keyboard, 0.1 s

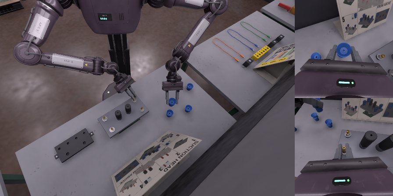R -31 790 438, 60 65 -47, -61 0 -79, 10. L 193 764 393, 7 65 -76, -100 -1 -9, 44. Base. Camera 923, 6 88 48, 100 -6 0

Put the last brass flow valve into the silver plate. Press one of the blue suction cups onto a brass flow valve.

R> f2 s1 x10 L> x10
